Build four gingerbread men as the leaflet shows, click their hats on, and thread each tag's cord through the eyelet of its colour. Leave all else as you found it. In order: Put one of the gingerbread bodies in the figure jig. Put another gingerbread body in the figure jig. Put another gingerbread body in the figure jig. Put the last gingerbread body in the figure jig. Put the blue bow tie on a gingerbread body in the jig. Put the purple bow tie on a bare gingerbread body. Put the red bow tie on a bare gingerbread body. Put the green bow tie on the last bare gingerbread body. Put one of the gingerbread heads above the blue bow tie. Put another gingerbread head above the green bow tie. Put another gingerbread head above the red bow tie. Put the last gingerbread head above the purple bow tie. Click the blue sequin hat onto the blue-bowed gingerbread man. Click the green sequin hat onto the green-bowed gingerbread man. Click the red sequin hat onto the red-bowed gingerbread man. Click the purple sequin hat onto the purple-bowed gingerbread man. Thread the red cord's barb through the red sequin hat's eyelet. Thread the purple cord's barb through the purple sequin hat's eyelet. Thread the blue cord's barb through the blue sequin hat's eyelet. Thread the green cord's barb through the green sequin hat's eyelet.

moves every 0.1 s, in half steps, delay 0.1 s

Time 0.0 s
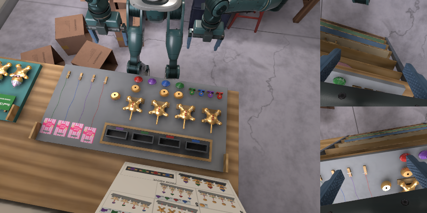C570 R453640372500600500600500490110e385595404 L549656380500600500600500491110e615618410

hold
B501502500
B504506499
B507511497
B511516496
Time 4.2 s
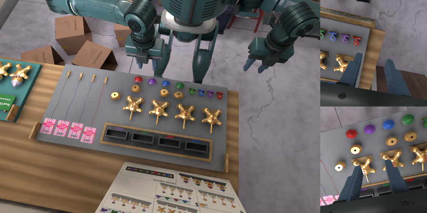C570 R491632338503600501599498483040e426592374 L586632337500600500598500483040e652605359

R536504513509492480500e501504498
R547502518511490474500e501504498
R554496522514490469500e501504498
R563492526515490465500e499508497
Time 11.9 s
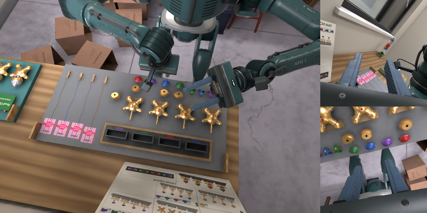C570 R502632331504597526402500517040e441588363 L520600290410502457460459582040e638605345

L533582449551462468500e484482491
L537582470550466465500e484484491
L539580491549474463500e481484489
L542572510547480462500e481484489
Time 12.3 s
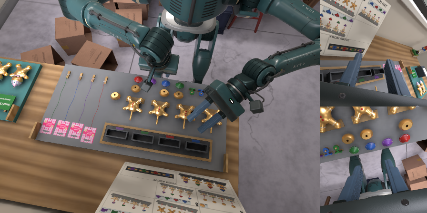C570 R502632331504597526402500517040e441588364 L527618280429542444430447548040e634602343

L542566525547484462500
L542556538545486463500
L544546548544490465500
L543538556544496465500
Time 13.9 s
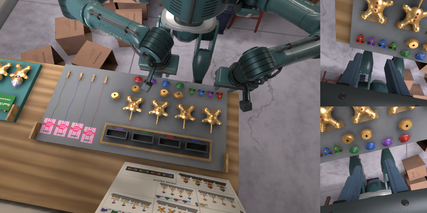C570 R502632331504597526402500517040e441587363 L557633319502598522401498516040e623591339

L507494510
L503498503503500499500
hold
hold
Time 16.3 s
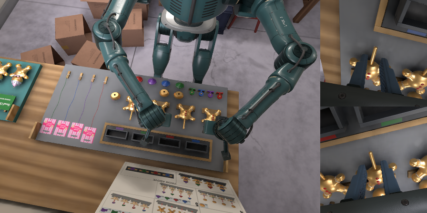C570 R498673301504597526401500517020e460611352 L555672291503597525401499516020e604610331

R501524498 L500522500e496504498
R502526501 L500524500
R500524500 L500520500
L500512500
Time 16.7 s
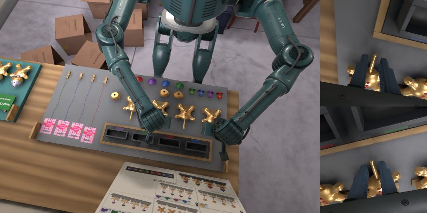C570 R499678300504597526401500517020e461613352 L555676291504597525401500516020e604612331

R500504500
hold
R500500500500500500480 L499500502500500500480
hold
hold
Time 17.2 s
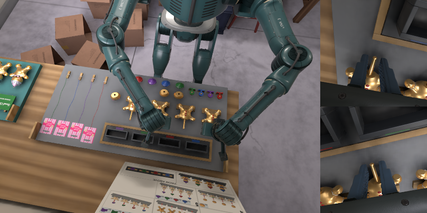C570 R499679300504597526401500517016e461614352 L555677291504597525401500516017e604612331

hold
hold
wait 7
R500496500 L501496498
R498476499497500501500 L499476497497500501500
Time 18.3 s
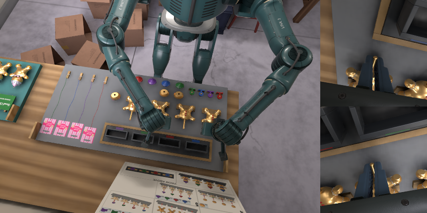C570 R499679300504597526401500517006e461614352 L555677291504597525401500516005e604612331

R496456498493500501500 L496456498495500502500
R495456498484500502500e468462508 L495456496484500502500
R492468494474500504500 L492468492472500503500
R491476492467500505500 L487478490467500505500
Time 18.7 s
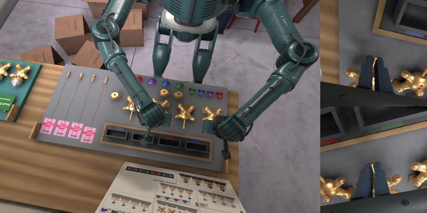C570 R498672300503598519401500517006e457609353 L555670290503598519401499516005e607608331

R491480492465500504500 L486482492464500506500e536472512
R489482491464500506500 L486482492464500506500
R489484491464500506500 L487482490464500506500
R491482492465500504500 L487482490464500506500
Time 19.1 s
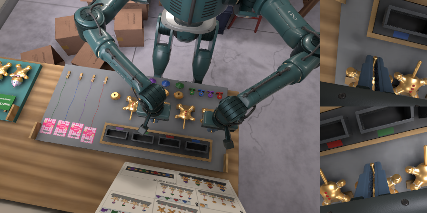C570 R495666298498599490401499517006e445601358 L551665288498599489401500516005e616602334

R490482493465500504500 L486482492464500506500
R490480493464500506500e474474519 L486480492465500504500
R491480492464500506500 L486480492465500504500
R489480491465500504500 L489478491464500506500
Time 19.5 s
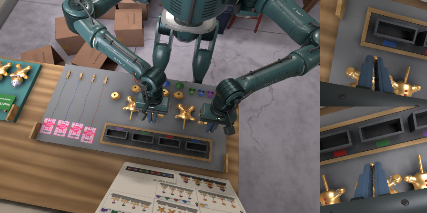C570 R493663296494594466401500517006e440598362 L549661287494594466401500516005e619600336

R490480493465500504500 L488478493464500506500
R490478493464500506500 L486478492464500506500
R490478493464500506500 L486478492463500504500
R491478492464500506500 L487478494463500504500e500496500
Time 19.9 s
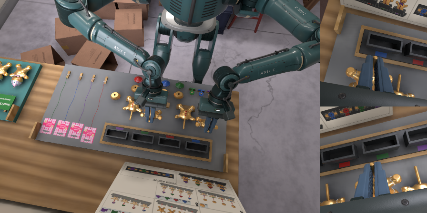C570 R491658294490581442401500517006e435595365 L546656285490581442401499516005e622599337

R490476493464500506500 L486476496464500506500e500498500
R490476493464500506500 L487474494464500506500
R490476493465500504500 L487476494465500504500
R489476495465500504500 L487476494464500506500
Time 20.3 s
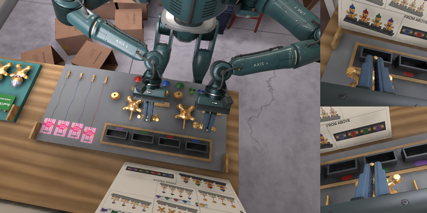C570 R489652293486559421401500517006e432597368 L543650283488559420401500515005e621600336

R491476496464500506500e495510502 L486476496464500506500
R493478497465502504500e498508499 L488476497465500504500
R493478497470502504500e499512497 L488478497470500504500
R495482498476500505500e498510499 L490482498476500505500
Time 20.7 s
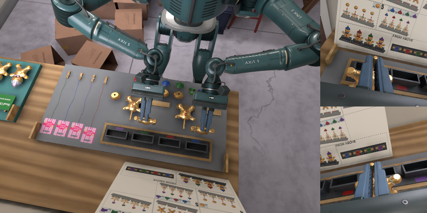C570 R487647292484536408402500517006e431599368 L540645283486536408401500515005e619603335

R495488498483500504500 L494488499483500504500
R498494499490500502500 L497494501491500500500
hold
hold
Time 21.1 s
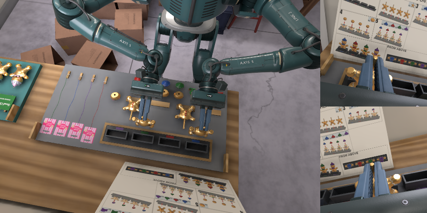C570 R486645292483526405402500517006e431600368 L539643282485526405401500515005e618605335

hold
R496502479 L499504478
R493504456501498498500 L495506456
R493506447 L495506447
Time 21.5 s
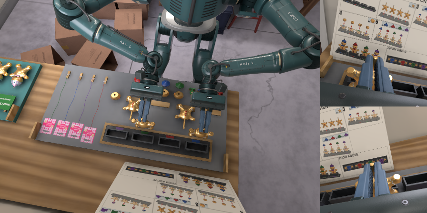C570 R485645289483526405402500517006e431600368 L539643279485526404401500515005e618605334

R491506450502498501500 L497506453
R494510464 L498512469
R497514481 L498516484501500498500
R500518496 L500520496
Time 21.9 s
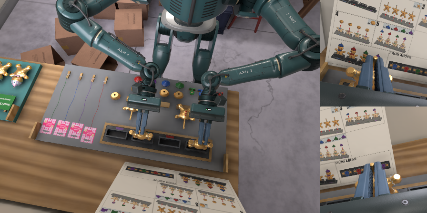C570 R484647279484527405401500516006e433602366 L538646270486526405401500515005e615607334

R500520500 L500520500
R500522500 L500522500
R500524500 L500524500e495506498
R500526500 L502526501
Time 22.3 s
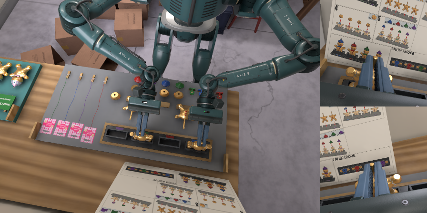C570 R484652279484527405401500516006e433605365 L538651270486527405401501515005e614609333

R500526500 L500524500
R500516500 L499516502
R500504500
hold
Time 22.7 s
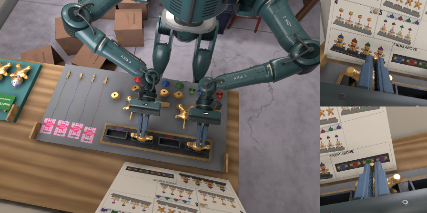C570 R484655279484526405401500516006e434607364 L538654270486526405401500515005e614610333

hold
R500504500501500498519 L500502500502502501519
hold
hold
hold
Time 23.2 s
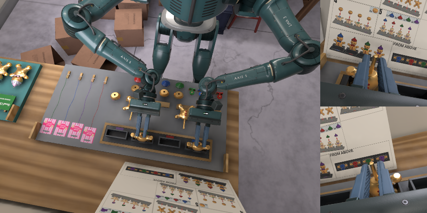C570 R484656279485527405401500516023e434607364 L538654270485527405401500516024e614611333

hold
hold
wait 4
R500490509 L500492509
R502474525 L504474526
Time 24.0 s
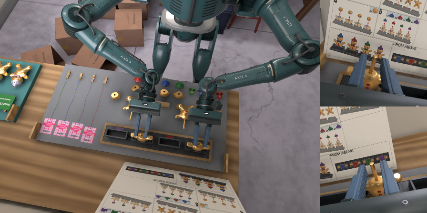C570 R484656279485527405401500516025e433607365 L538654271485527405401500516024e614610333

R501472533509500500516 L503470532507498499516
R497486531521500498500 L499486528521498496500
R490504524530500496500 L493504521531500494500
R488516517535500496500 L491514516536500494500
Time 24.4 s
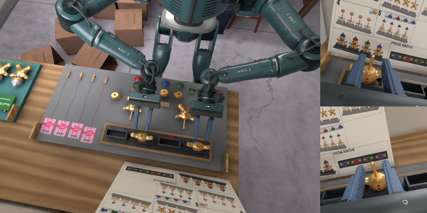C570 R484651285485534407401500516036e431602367 L538650276486534407401500515033e616606334

R490518513537500495500 L492518514537500495500
R488518512537500495500e498468510 L490520513537500495500
R487518514536500494500 L490520513536500494500e486480498
R487518514536500494500 L492518514536500494500
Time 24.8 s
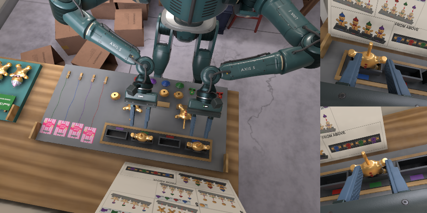C570 R481655289487558420401500516041e429596370 L536653280488558420401500516040e615602334

R487516514537500495500 L492518514536500494500
R488518517537500496500 L492518514537498495500
R488516517535500496500 L492516514537498496500
R488516517536500494500 L493516516536500494500
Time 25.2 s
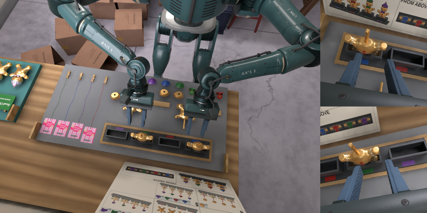C570 R478659292490578439401500516041e429592371 L534657283491578439401501515040e610599333

R488516517537500495500 L492516518536500494500
R488516517537500495500 L490516517537500495500
R488514517536500494500 L491516516537500495500
R488514517535500496500 L493514516535500496500
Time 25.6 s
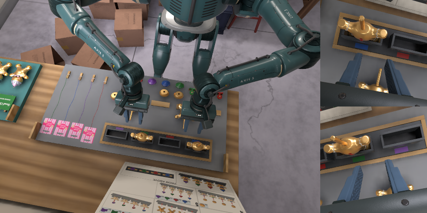C570 R476662296495594465401500516041e430593370 L532661287495594466401500516040e603601331

R488514517537500496500 L492512518535500496500
R488512517537500495500 L493514516536500494500
R487512519536500494500e521510481 L491512516536500494500
R487512519535500496500 L492512518536498494500
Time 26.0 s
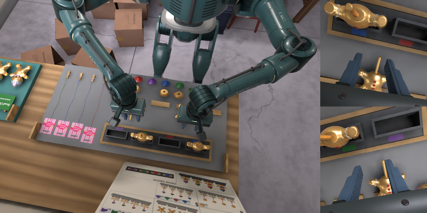C570 R473665299498599489401500516041e433596367 L530663290498599489401500516040e598604330

R488510517535500496500 L492510518535498496500
R491510516533500495500 L491508516533500495500
R491508511528500497500 L492506514527500494500e451510502
R493506510521500498500 L495506511521500496500e463508504
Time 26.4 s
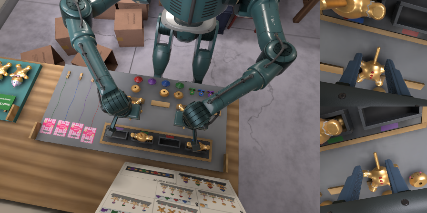C570 R471667303503599515401501516041e438600362 L529666294502599515401500516040e587608330

R497502507513500499500 L499502506512500499500
L499502502504500500500
hold
hold
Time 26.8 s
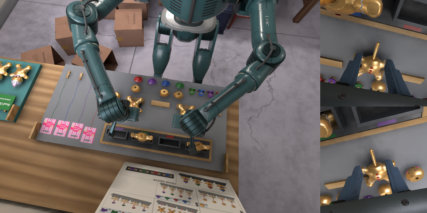C570 R470668305504597526401500516041e442601360 L528666295504597526401500516040e581610331

hold
R499520502500502500480 L497518501500500500480
R499538502 L496536500
R499540502 L496538500
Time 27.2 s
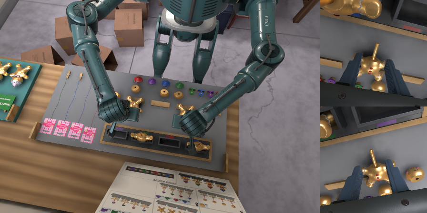C570 R470669305504597526401500517039e442602360 L527668295504597526401500516037e581610331

R500530500 L500530500
R499526502 L500526500
R500524500 L500524500
R500516500 L500514500
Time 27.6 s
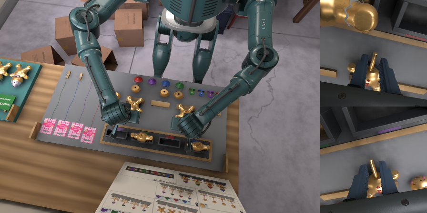C570 R470677305504597526401500517021e442606359 L527675295504597526401500516020e580614331

L500504500
hold
R500500500500500500479 L500500500499500502479
hold
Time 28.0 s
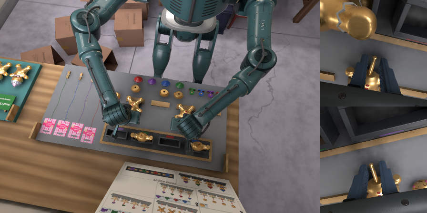C570 R470679305504597526401500517021e442607359 L527677295504597526401500516020e580616331

hold
hold
hold
hold
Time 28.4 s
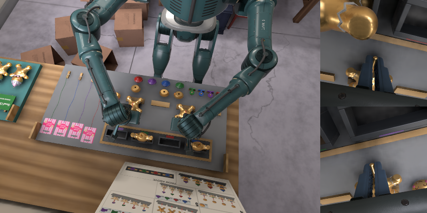C570 R470679305504597526401500517006e442607359 L527677295503597525401499516006e580616331

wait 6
R500494500 L500496500
R498474499497500501500 L498476499498500499500
R498456499493500501500e488466508 L499456497494500499500
R495456496483500504500 L495456496481500503500
